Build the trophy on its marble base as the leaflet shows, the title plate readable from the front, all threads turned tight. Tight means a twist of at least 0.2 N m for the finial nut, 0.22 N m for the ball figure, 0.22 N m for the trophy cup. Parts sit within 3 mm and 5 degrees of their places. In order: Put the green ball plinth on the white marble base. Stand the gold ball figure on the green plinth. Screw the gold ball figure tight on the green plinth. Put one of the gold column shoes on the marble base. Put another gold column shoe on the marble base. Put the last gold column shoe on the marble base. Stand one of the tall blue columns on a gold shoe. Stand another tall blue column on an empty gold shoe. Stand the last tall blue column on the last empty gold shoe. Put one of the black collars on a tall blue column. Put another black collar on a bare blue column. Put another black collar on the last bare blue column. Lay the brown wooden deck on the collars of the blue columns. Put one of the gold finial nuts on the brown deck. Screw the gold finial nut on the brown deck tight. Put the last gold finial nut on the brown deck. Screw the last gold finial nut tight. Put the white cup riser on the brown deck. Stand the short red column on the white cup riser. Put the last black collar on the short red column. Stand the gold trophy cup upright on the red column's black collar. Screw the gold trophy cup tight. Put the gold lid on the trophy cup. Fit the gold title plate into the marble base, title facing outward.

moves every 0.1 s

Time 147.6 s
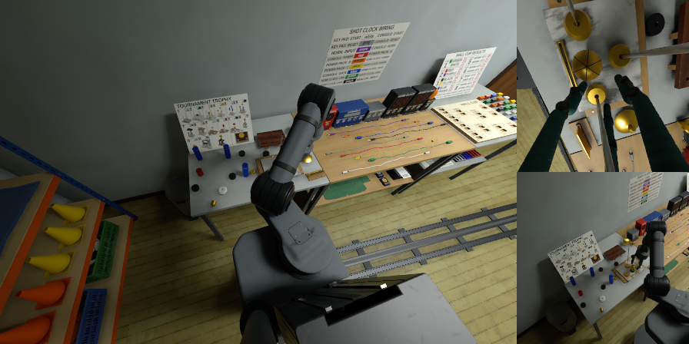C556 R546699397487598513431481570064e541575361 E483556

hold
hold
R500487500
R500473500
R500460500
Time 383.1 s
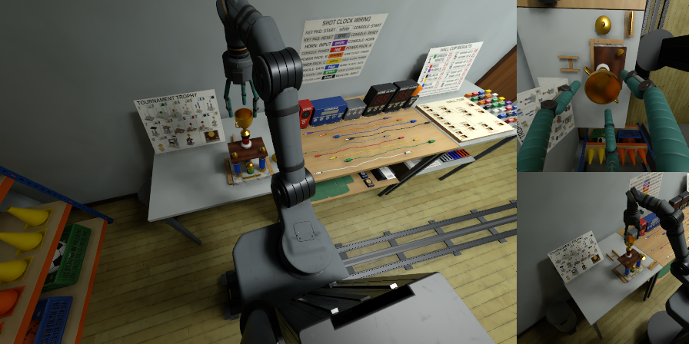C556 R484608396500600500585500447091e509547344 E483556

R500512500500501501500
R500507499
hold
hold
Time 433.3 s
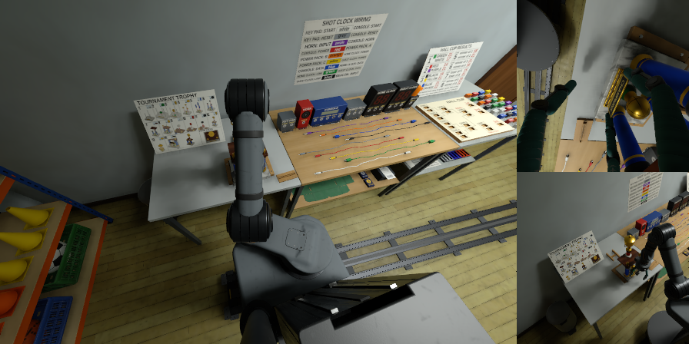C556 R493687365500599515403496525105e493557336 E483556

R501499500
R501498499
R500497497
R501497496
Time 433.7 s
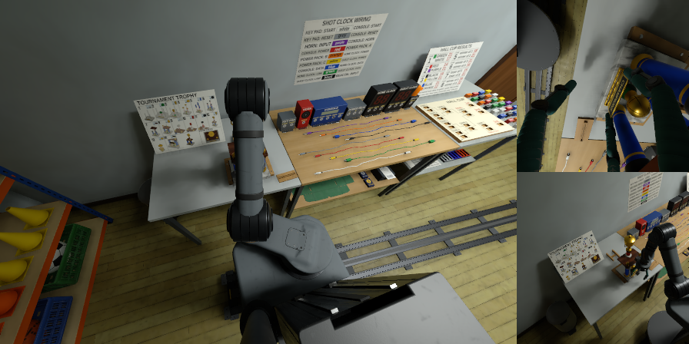C556 R493686364500599515403496525105e493557335 E483556

R501501497
R500504499
R499504500500500501500
R499503500500500502500
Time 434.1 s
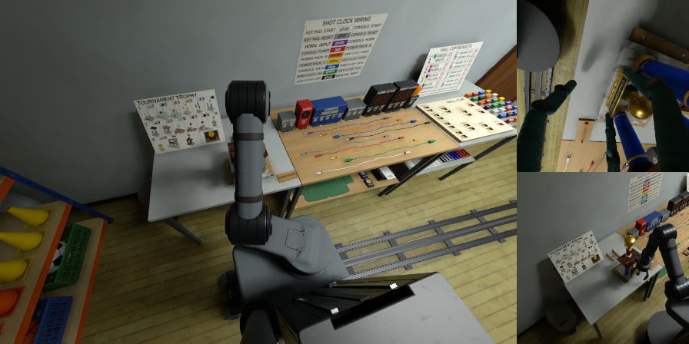C556 R493687363499599515403495525105e494558334 E483556

R500500500500500500500
R499499500
R499500500
hold
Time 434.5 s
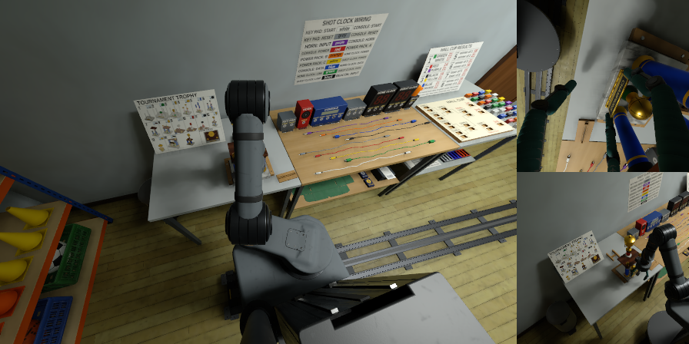C556 R493687363499599515403495525105e494557334 E483556

hold
hold
R499500500500500501500
hold
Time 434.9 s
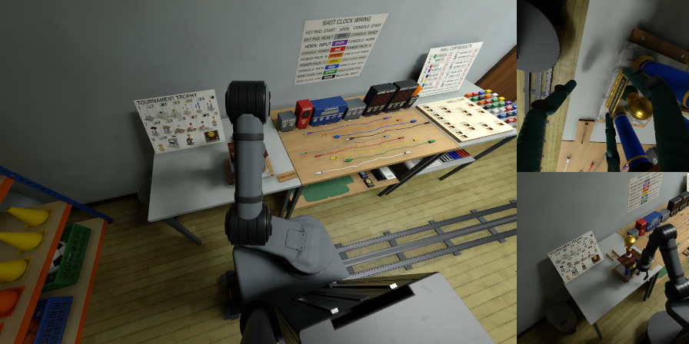C556 R493687363498599515403494525105e494558334 E483556

R499499500
R500498501500500499500
R500498502501501498500
R500501501
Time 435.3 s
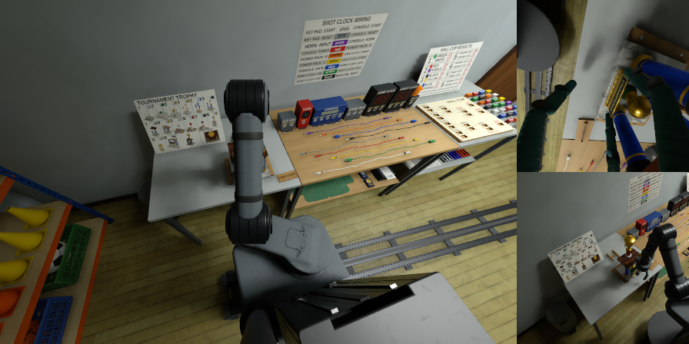C556 R493686364500599516403496526105e493557334 E483556

R499504500
R499504500
R500500500
R499499501500499501500
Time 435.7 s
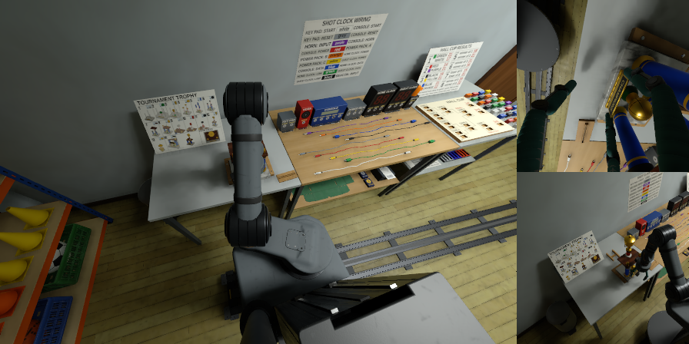C556 R493687363500599516403496526105e493558334 E483556

hold
hold
R499500500500500500500
hold
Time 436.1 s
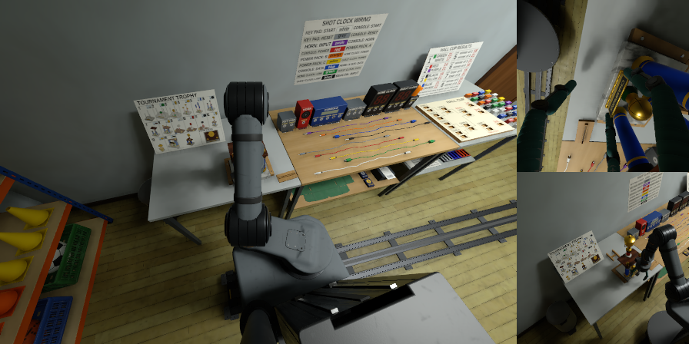C556 R492687363499599516404495526105e493558334 E483556

hold
R499500500500499501500
R498499500
R499498501
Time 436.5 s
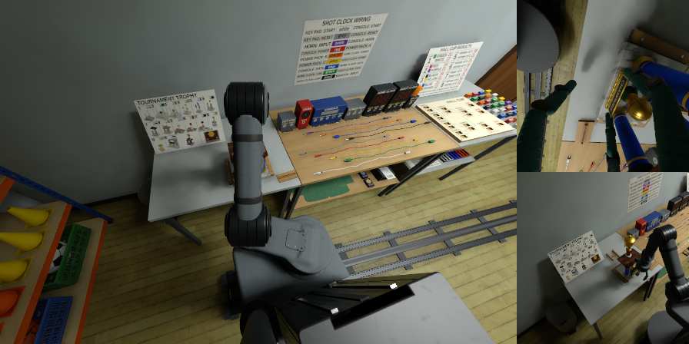C556 R492687363499599516403495525105e493558334 E483556

R500500500500500500500
R499501499
hold
hold
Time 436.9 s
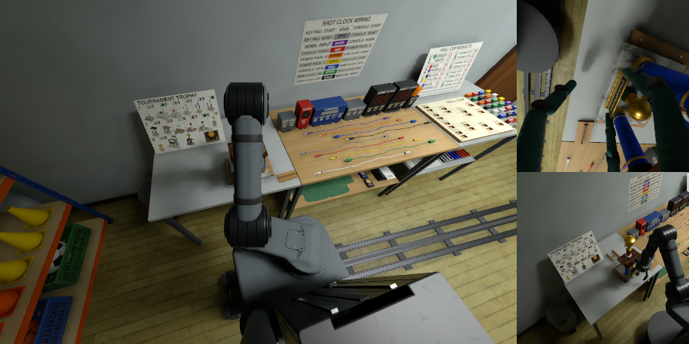C556 R492687363499599516403495526105e493558333 E483556

hold
hold
R500500500
hold
R500499501
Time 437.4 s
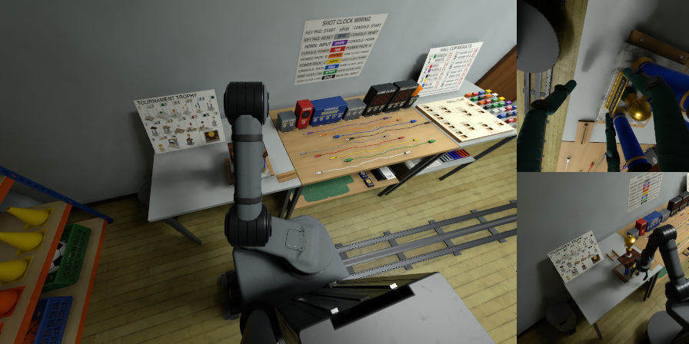C556 R492687363499599516403495526105e493558333 E483556

R500498501502500499500
R501498501503499499500
R501501500
R500504500501500499500
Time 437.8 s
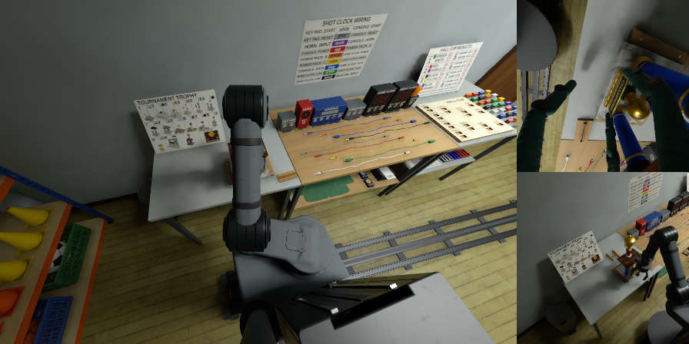C556 R492687364499598518403495525105e493558331 E483556

R500505500500500500500
R500500500
R501500500
R500501501500500499500
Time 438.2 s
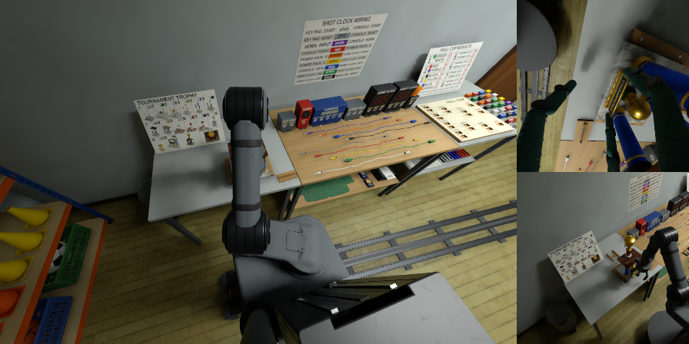C556 R492687363499598518403495524105e493559330 E483556

hold
hold
hold
R501500500
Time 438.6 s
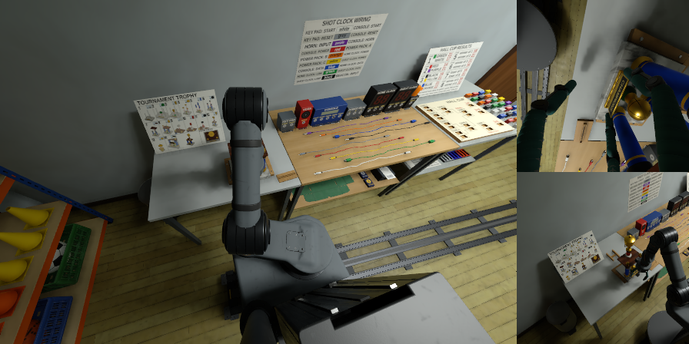C556 R492687364499598519403495524105e493559330 E483556

hold
R501499500
R502499500
hold
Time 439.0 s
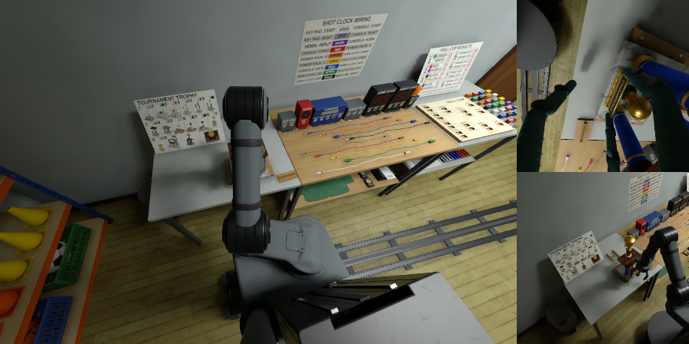C556 R493687364500598518403495524105e493558330 E483556

hold
hold
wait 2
R500500499
R500501499
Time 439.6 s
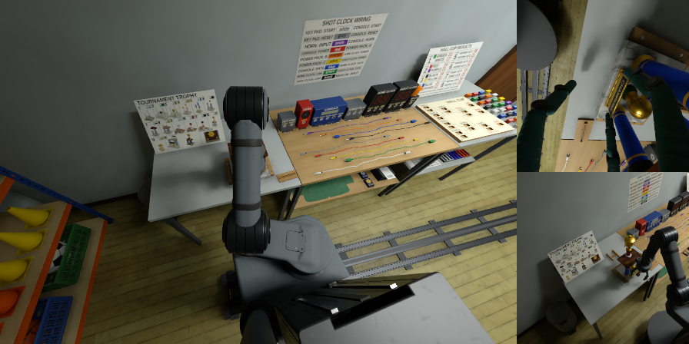C556 R493687363500598518403495524105e493559330 E483556

hold
R500501500
R500502501
hold
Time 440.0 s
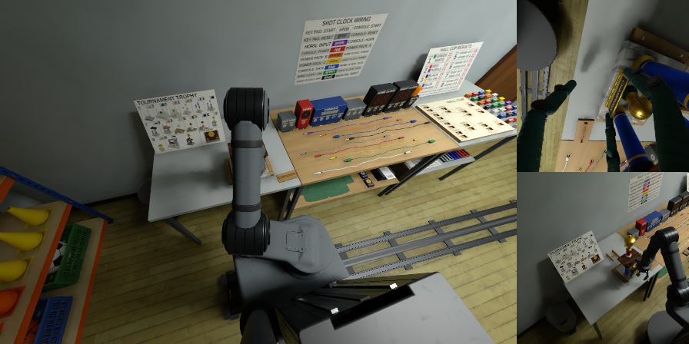C556 R493687363499598518403494524105e493559330 E483556

R500500500
hold
hold
hold
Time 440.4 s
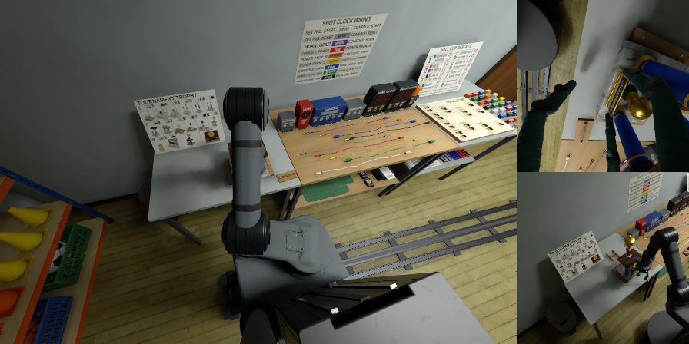C556 R493687363499598518403495525105e493559330 E483556

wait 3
R500501500
hold
R499501501
hold
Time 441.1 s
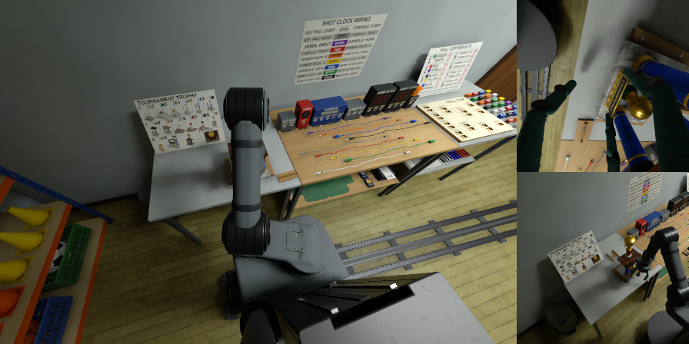C556 R493687364499598519403495524105e493559330 E483556

hold
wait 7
R499501501
hold
R500502501
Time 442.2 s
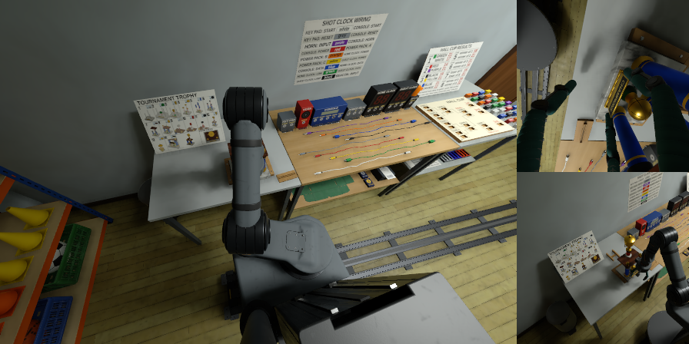C556 R492687364499598518403495524105e493559330 E483556

hold
hold
hold
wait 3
R500501501500501499500
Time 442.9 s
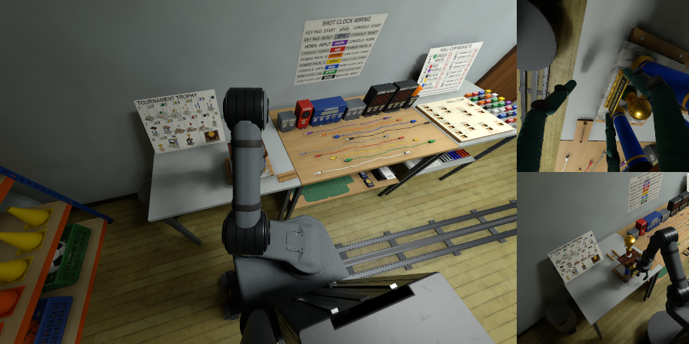C556 R492687364499598519403495524105e493559330 E483556

R500501500
R500501500500501500500
R500501501500501500500
R500500500500501500500
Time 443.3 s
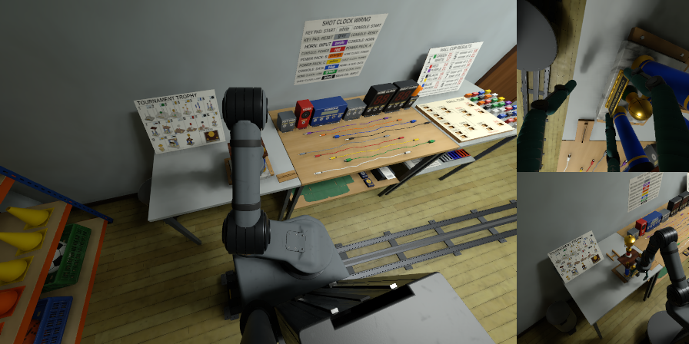C556 R492688364500598519404495526105e492559331 E483556

R500500500500501500500
R500500500500501500500
hold
R499500500
hold
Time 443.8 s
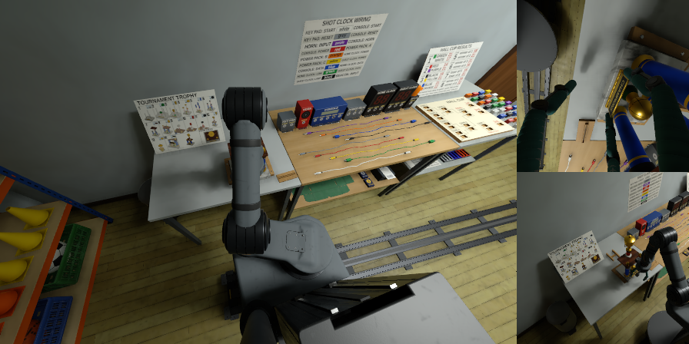C556 R492688363501598518404495527105e492559331 E483556

hold
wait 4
R499501500
hold
hold
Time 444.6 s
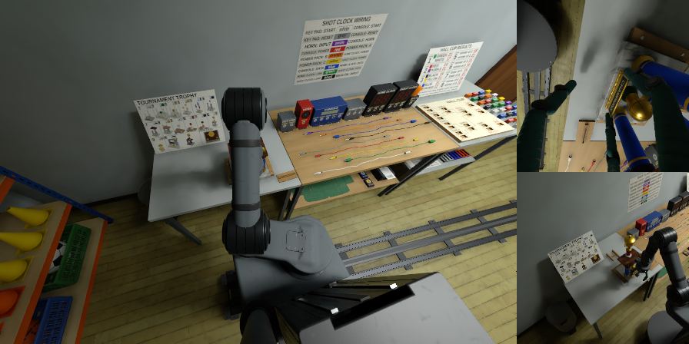C556 R492688363501598518404495527105e492559331 E483556

R500501500
hold
R500501500
R500502500
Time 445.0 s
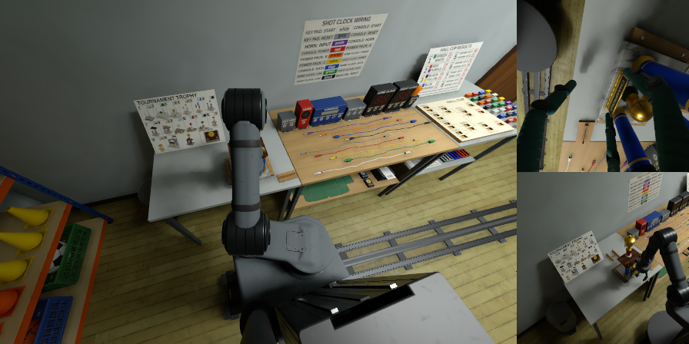C556 R492688363500598518404495527105e492560330 E483556

R500502500
R500502500
R500502500
hold
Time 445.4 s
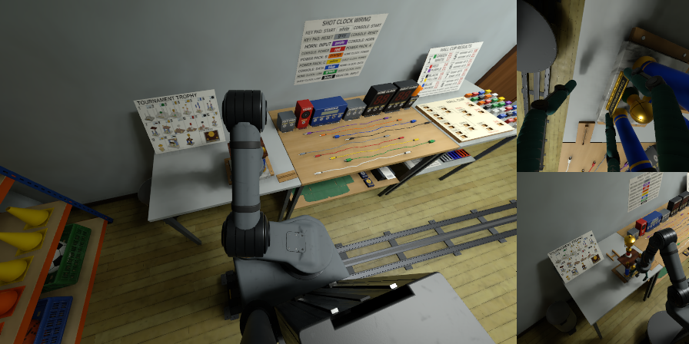C556 R492689363500598519404495527105e492561330 E483556

R500502500
hold
R500500500
hold
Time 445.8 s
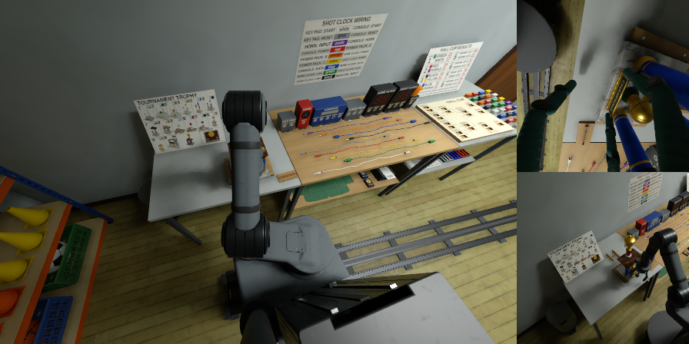C556 R492689363500598519404495527105e492561330 E483556

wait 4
R500500500500500500511
hold
hold
hold
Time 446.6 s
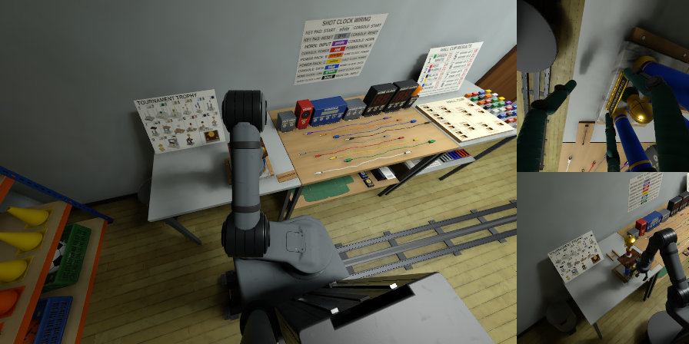C556 R492689363500598519404495527105e492561330 E483556

hold
hold
hold
hold
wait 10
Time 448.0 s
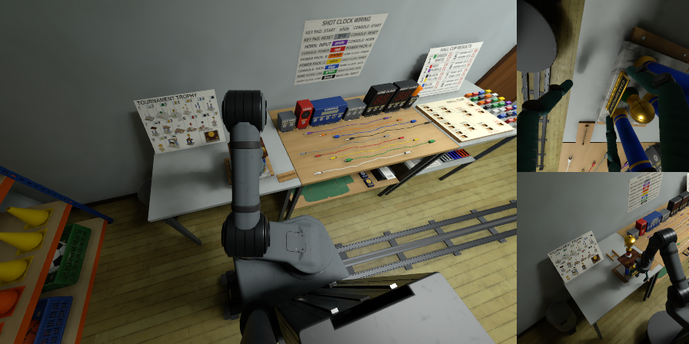C556 R492689363500598519404495527116e492561330 E483556

R501493495
R503483489
R505475482
R506471477e505471477
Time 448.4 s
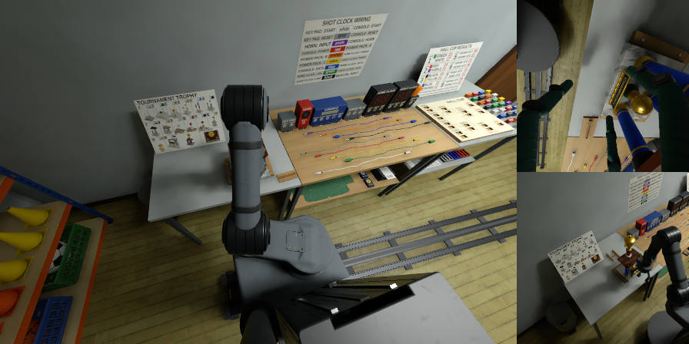C556 R493682359500598519404495527116e493554325 E483556

R506475478e503483460
R505483482e501492462
R507489484e501496469
R510491487
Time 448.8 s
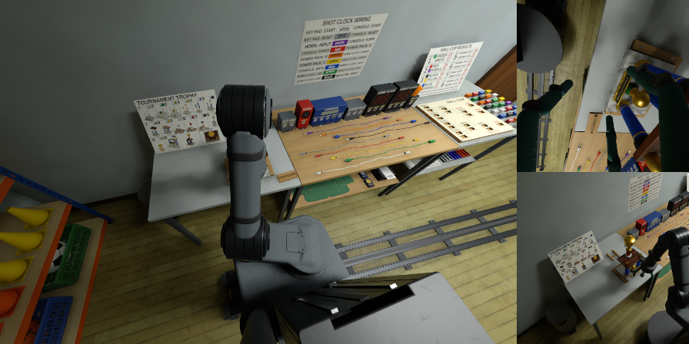C556 R494675352499598519404494527116e494549313 E483556

hold
hold
hold
hold
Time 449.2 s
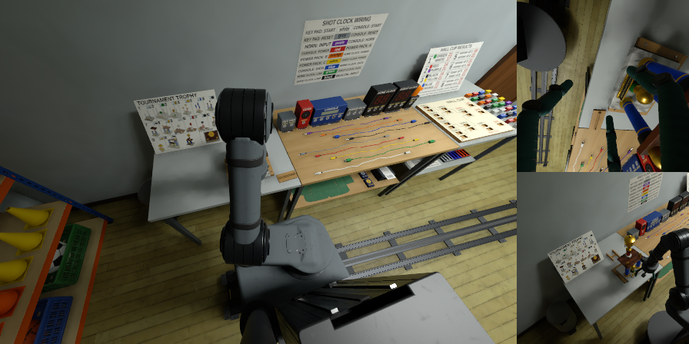C556 R495674351500598518404495527116e494549311 E483556

hold
hold
hold
hold
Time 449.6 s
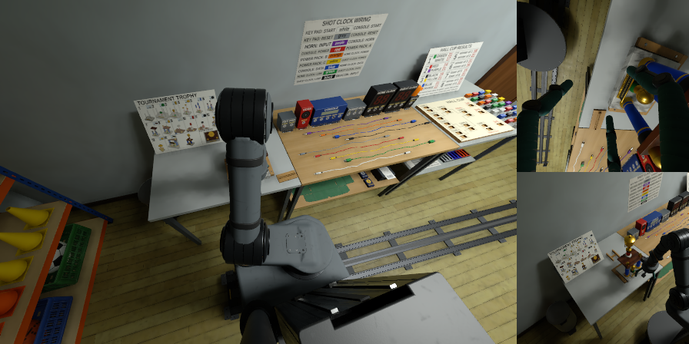C556 R495674351500598519404495527116e493549311 E483556

hold
hold
hold
hold
